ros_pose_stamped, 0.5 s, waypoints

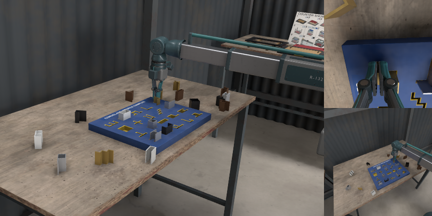R 849 147 901, 0 0 -100, -100 2 0, 2. Base. Camera -9 1518 1465, 48 -80 -36, -84 -54 6
pose: {position: {x: 0.8485, y: 0.1466, z: 0.9007}, orientation: {x: 0.702, y: -0.712, z: 0.001, w: 0.000}}
gripper: {position: 0.0018}
base: {forward: 0.0000, left: 0.0000, turn_left: 0.000}

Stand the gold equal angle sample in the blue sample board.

pose: {position: {x: 0.8484, y: 0.1465, z: 0.8995}, orientation: {x: 0.702, y: -0.712, z: 0.002, w: 0.001}}
gripper: {position: 0.0140}
